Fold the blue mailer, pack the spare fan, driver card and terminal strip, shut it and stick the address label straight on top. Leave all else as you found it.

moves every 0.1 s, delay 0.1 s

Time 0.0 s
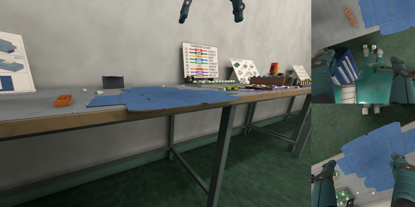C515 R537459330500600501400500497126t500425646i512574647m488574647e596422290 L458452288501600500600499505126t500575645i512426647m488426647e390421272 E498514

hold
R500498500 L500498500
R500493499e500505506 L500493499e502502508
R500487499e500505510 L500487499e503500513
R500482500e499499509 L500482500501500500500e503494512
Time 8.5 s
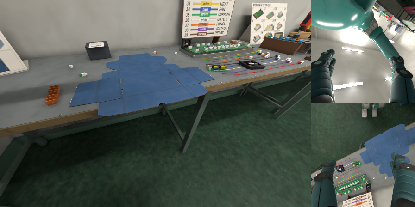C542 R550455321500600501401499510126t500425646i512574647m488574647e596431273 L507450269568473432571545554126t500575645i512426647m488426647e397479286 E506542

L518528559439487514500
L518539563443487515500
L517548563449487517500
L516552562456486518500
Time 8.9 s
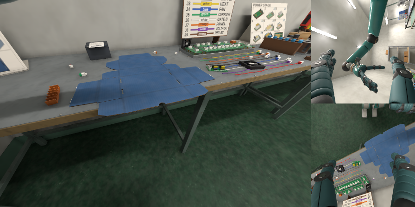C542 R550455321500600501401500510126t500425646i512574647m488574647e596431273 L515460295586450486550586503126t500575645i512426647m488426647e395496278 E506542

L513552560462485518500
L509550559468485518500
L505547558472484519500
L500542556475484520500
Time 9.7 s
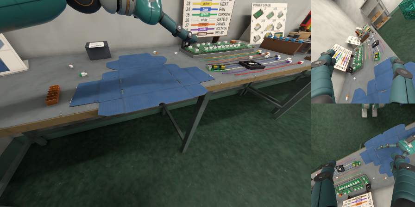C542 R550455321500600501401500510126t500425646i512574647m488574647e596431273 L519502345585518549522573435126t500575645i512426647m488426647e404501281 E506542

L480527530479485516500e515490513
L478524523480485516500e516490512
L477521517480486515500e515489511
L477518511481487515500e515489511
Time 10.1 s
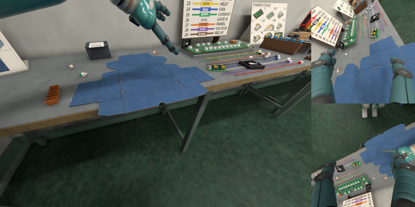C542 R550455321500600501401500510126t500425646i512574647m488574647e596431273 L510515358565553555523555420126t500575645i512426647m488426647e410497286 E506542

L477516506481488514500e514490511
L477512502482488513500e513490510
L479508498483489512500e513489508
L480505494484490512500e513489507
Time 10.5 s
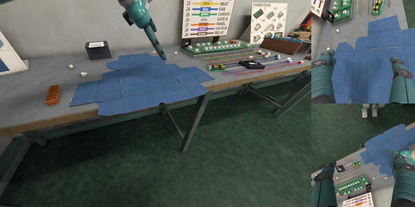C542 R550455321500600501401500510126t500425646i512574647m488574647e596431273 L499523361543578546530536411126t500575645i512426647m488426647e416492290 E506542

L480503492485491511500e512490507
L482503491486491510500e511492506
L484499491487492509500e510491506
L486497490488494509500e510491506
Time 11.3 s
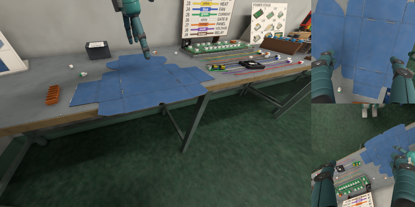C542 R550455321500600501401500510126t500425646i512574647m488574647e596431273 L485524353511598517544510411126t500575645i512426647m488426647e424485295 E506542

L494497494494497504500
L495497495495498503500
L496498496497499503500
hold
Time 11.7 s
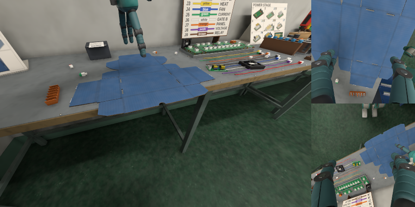C542 R550455321500600501401500510126t500425646i512574647m488574647e596431273 L482522349505600508547505412126t500575645i512426647m488426647e425483296 E506542

hold
R499502500t500501500i500499500m500499500 Lt500499500i500501500m500501500
R493510498501503502500t500502501i500498501m500498501e505498496 L500501500t500497501i500502501m500502501
R487518496503506503500t500509503i500493502m500493502e509495492 L500503500t500491503i500507502m500507502
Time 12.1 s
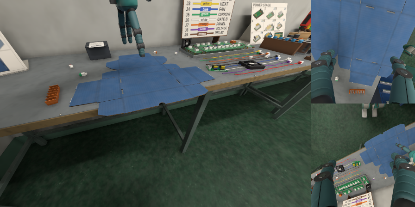C542 R550455321500600501401500510126t500425646i512574647m488574647e596431273 L481522349503600507547505412126t500575645i512426647m488426647e426483296 E506542

R485522494503508504500t500504500i500497500m500497500e510492490 L500504500t500496500i500503500m500503500
R484523494503508504500t500508503i500494502m500494502e509497493 L500505500t500492502i500506502m500506502
R484523495503508504500t500498498i500501499m500501499e507504497 L500505500t500502498i500500499m500500499
R484524495503508504500t500501499i500498499m500498499 L500505500t500499499i500502499m500502499
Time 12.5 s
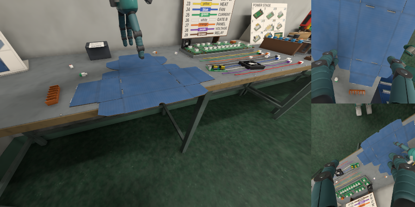C542 R543464319495600505402494521120t500432647i512568648m488568648e600429270 L481523349503600507547504412120t500568647i512431648m488431648e426484296 E506542

R484523495503508504500t500499497i500499498m500499498 L500503501t500500498
R484524495503507504500t500505499i500495499m500495499 L500505500t500497499i500505499m500505499
R484523495503507504500t500503499i500497499m500497499 L500504500t500497499i500503499m500503499
R485522495503508504500t500504500i500496500m500496500 L500504500t500496500i500504500m500504500
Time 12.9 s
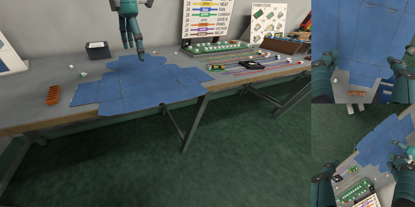C542 R536475317490599511406488531116t500433646i512566647m488566647e602434270 L481526349503600507547505412116t500567646i512434647m488434647e426485296 E506542

R486522495503508504500t500503500i500496500m500496500 L500505500i500504500m500504500
R486522496503507504500t500506500i500495500m500495500 L500504500t500493500i500505500m500505500
R486522496503507504500t500508500i500495500m500495500 L500504500t500492500i500505500m500505500
R486522496503508504500t500506500i500495500m500495500e501506502 L500504500t500494500i500505500m500505500
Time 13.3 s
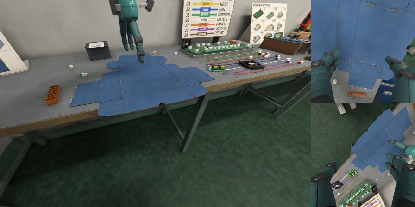C542 R530485315486598516411481541105t500438646i512560647m488560647e603438271 L481527349503600507547505412106t500562646i512440647m488440647e426485295 E506542

R486522496503508504500t500506500i500495500m500495500 L500505500t500494500i500505500m500505500
R486521496503507504500i500495500m500495500 L500505500t500497500i500505500m500505500
R486521496503507504500t500506500i500495500m500495500 L500503500t500494500i500505500m500505500
R486522496503508504500t500504500i500495500m500495500 L500504500t500496500i500505500m500505500
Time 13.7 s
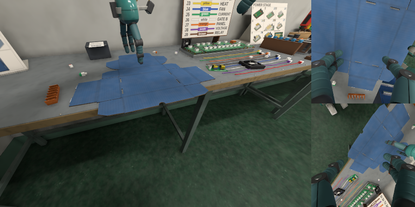C542 R524494313483596522418474550092t500446646i512555647m488555647e603441272 L481529349503600507547505412092t500554646i512445647m488445647e426486295 E506542

R487522496503508504500t500506500i500495500m500495500 L500505500t500494500i500505500m500505500
R488522496504507504500t500504500i500495500m500495500 L500505500i500505500m500505500
R488522496503507504500t500506500i500495500m500495500 L500504500t500494500i500505500m500505500
R489521496503508504500t500504500i500495500m500495500 L500504500t500496500i500505500m500505500
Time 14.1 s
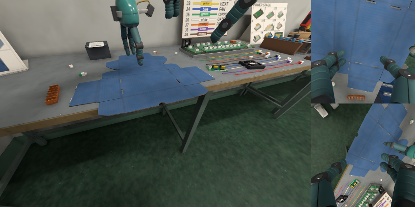C542 R518503312480594529426466558081t500451646i512549647m488549647e601446275 L481531349503600507547505412081t500549646i512451647m488451647e426487295 E506542

R489520496503508504500t500506500i500495500m500495500 L500504500t500494500i500505500m500505500
R489520496503507504500t500503500i500495500m500495500 L500504500t500496500i500505500m500505500
R489521496503507504500t500506500i500495500m500495500e492512506 L500504500t500494500i500505500m500505500
R489521496503508503500t500504500i500495500m500495500e491513506 L500505500t500496500i500505500m500505500
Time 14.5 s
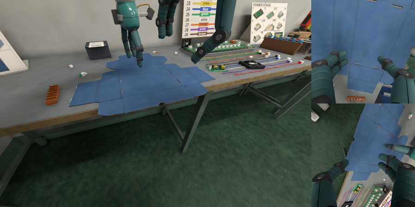C542 R513512311478591535435459564070t500457646i512544647m488544647e599452277 L481533349503600507547505412070t500543646i512456647m488456647e426488295 E506542

R489520496504508503500t500504500i500495500m500495500e490517506 L500504500t500496500i500505500m500505500
R489520496504508504500t500505500i500495500m500495500e491519505 L500504500t500495500i500505500m500505500
R490522496503508504500t500505500i500495500m500495500e491520505 L500505499499500500500t500495500i500505500m500505500
R491521496503507504500t500505500i500495500m500495500 L500504500t500495500i500505500m500505500
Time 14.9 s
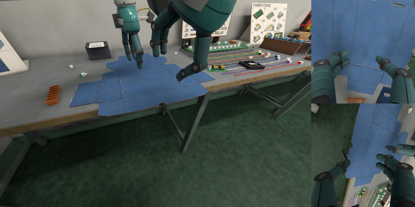C542 R508522309478588543445453569060t500462646i512538647m488538647e595459280 L481535349503600507547505412060t500538646i512462647m488462647e426489294 E506542

R491520496503507504500t500505500i500495500m500495500 L500504500t500495500i500505500m500505500
R492520496503508504500t500505500i500495500m500495500 L500505500t500495500i500505500m500505500
R492520496503508503500t500505500i500495500m500495500 L500504500t500495500i500505500m500505500
R492519496503508503500t500506500i500495500m500495500 L500504500t500496500i500505500m500505500
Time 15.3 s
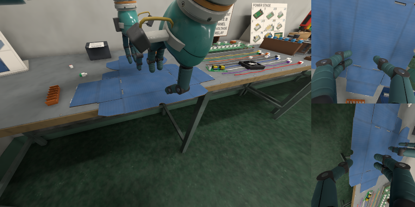C542 R504530308478585549456447573048t500468646i512533647m488533647e591468281 L481537349503600506547504412048t500532646i512467647m488467647e426490294 E506542

R492519495504507504500t500506500i500495500m500495500 Lt500497500i500502500m500502500
R492520495504507504500t500506500i500495500m500495500 Lt500491498i500507499m500507499
R492520495503508504500t500505500i500495500m500495500e487522500 Lt500499500i500502500m500502500
R492518497503507503500i500495500m500495500
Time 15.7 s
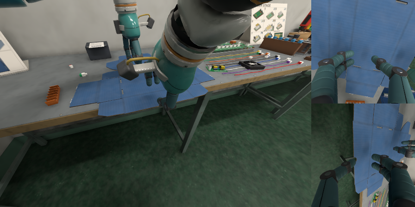C542 R501539306479581555468441574036t500474646i512527647m488527647e586479281 L481538349503600506547504412039t500527645i512471647m488471647e426490294 E506542

R495512498502504502500i500498500m500498500
Rt500507498i500495499m500495499
Rt500501500i500497500m500497500
Rt500504498i500497499m500497499
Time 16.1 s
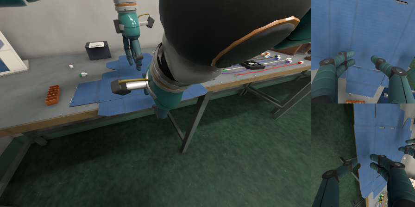C542 R499544305480579559475438575028t500478646i512523647m488523647e583485281 L481538349503600506547504412037t500527646i512473647m488473647e426490294 E506542

Rt500497500i500499500m500499500
hold
Rt500497501
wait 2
R501512499507500502500 L500514501
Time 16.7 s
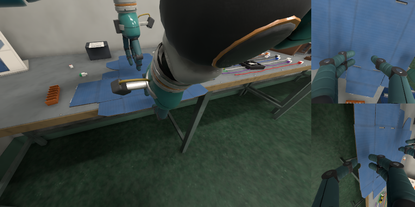C542 R499544305480579558475438575026t500478645i512521646m488521646e583484281 L481538349503600506547504412037t500528646i512473647m488473647e426490294 E506542

R502524498515500504500 L500528503
R502529496518500506500 L499531502500499500500
R501525497517500506500e502531485 L499524502
R499516503511500504500 L500519501
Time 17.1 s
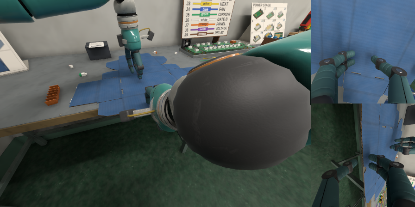C542 R499553305476564573480423561026t500478645i512521646m488521646e584495277 L481548350503600506548504412037t500528646i512473647m488473647e427494292 E506542

R496505511 L500515501
R495501516 L500510500t500501500
R495501516
R497500511i500500501m500501501 L499510501t500502501
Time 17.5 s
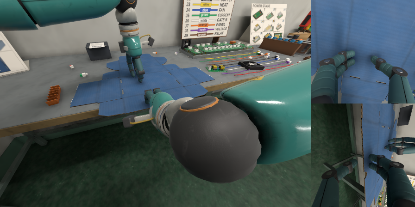C542 R498555310474558577482419555026t500478645i512521646m488521646e583499275 L481551350504600506548503412036t500526644i512473647m488473647e428496292 E506542

hold
L499509501t500503502
hold
R500498502t500502500i500499500m500499500
R501489501505500501500t500504499i500496499m500496499 Lt500503503
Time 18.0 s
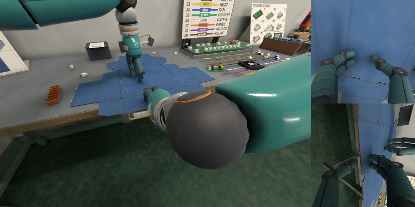C542 R497555311474558577482419555027t500478645i512522647m488522647e582499276 L481551350504600505548503412036t500527644i512473647m488473646e428496292 E506542

R501478501510500503500t500505498i500495498m500495498e503497501 Lt500504503
R499474503509500503500t500506498i500494498m500494498e502493503
R497474509506500502500t500506499i500495499m500495499e501490505
R496476515500500500500t500507498i500496499m500496499e499484508 Lt500505502
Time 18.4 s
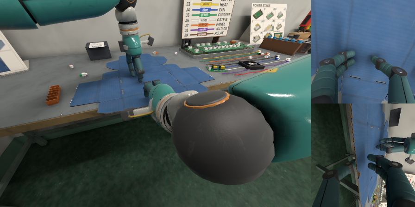C542 R497548311473550582484413547020t500480645i512517646m488518646e583497276 L481551350504600505548503412037t500527645i512473647m488473647e428496292 E506542

R494477520495500498500t500508497i500497499m500497499e497476512
R493481525490500496500t500510497i500496499m500496499e494471514
R492486527485500495500t500500501i500504502m500504502e492468514
R492490529482500494500t500498502e488468513 Lt500505502
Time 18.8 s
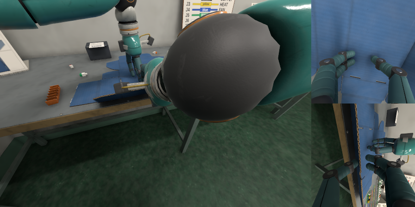C542 R495539317474556579482417553013t500483644i512513644m488513645e582488280 L481551350504600505548503412037t500527645i512473647m488473647e428496292 E506542

R492493528481500494500i500504502m500504502e485470512 Lt500506502
R496500515481500495500i500502500e487478508
R500507501482500495500i500499500
R503510493482500494500t500501500i500501500
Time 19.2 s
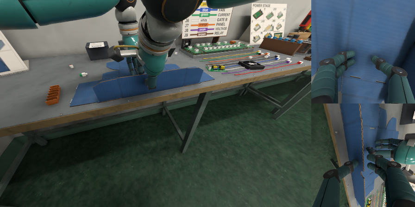C542 R492537325480577561475436573019t500480645i512517647m488517647e577476285 L481551350504600505548503412037t500527645i512473647m488473647e428496292 E506542

R503511490483500495500t500501500
R504510488489500497500t500506498i500497499m500496499 Lt500506502
R505508487495500499500t500508497i500495498m500494498
R504505491t500508497i500494498m500494498
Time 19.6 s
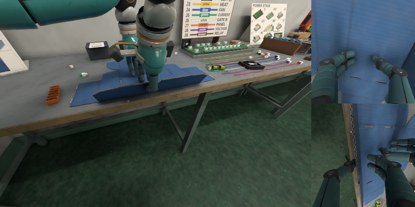C542 R494541319486589542471455585017t500482645i512516646m488516646e576475286 L481551350504600505548503412038t500528645i512473647m488473647e428496292 E506542

Rt500507498i500495499m500495499
Rt500506498i500496499m500496499
Rt500506498i500496499m500496499
Rt500496503i500504502m500505502
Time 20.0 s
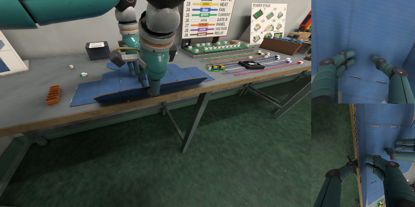C542 R495542318486590542471456585006t500488643i512511645m488510645e576476285 L481551350504600505548503412038t500528645i512473647m488473647e428496292 E506542

Rt500494503
Ri500501502m500500502
R500501501i500497501
Rt500500499m500495500
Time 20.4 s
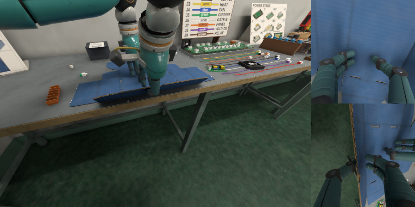C542 R495542318486590542471456585013t500483646i512513646m488514647e576475285 L481551350504600505548503412038t500528645i512473647m488473647e428496292 E506542

Ri500495500m500495500
Ri500495500m500495500
Ri500495500m500495500
Rt500504499i500498499m500498499 Lt500506502
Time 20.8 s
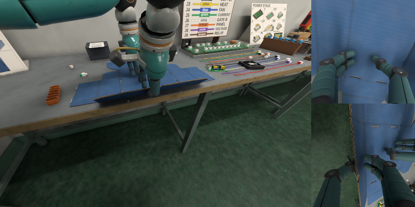C542 R495542318486590542471456585008t500483645i512508647m488508647e576475285 L481551350504600505548503412038t500528645i512473647m488473647e428496292 E506542

Rt500512496i500493496m500493496
Rt500521490i500487492m500487492
Rt500525487i500484491m500484491
Rt500522488m500484491 L498507500t500509502i500498500m500498500
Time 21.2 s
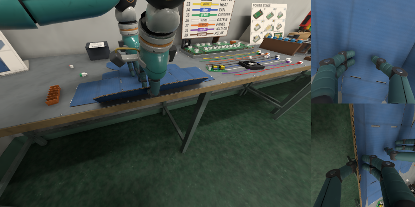C542 R495542318486590542471456585000t500487644i512504645m488503645e576476285 L481551350504600505548503412038t500528645i512473647m488473647e428496292 E506542

Rt500522488i500484492m500483491 L489494502502498500500
L477478505504495497500t500510502i500497500m500497500
L468468509509487491500t500503500
L464470510512479485500t500498499i500497500m500497500
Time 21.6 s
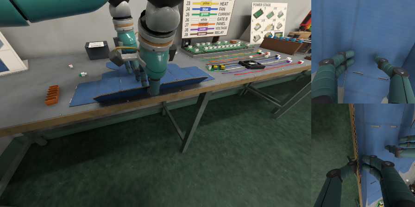C543 R495542318486590542471456585000t500488644i512503644m488503644e576475285 L474544352507599510553505415049t500537647i512471647m488471647e418495290 E506542

L462475510513475482500t500496498i500498500m500498500
L461477511514475481500i500498500m500498500
L462482513512475480500
L463487514509475479500t500501500i500498500m500498500
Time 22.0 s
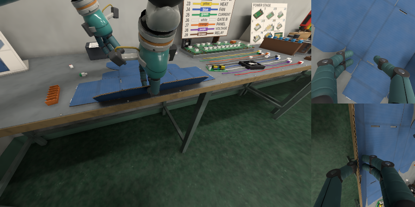C542 R495542318486590542471456585000t500488644i512503644m488503644e576475285 L461534356522592532578503437048t500534646i512469647m488469647e402498281 E506542

L464494515504477477500t500501500
R500500499 L464500517499478474500i500498500m500498500
R503494500498500503500 L465503518497479473500t500501500e490513481
R505487500497500507500 L469505517497479473500t500501500e494514484
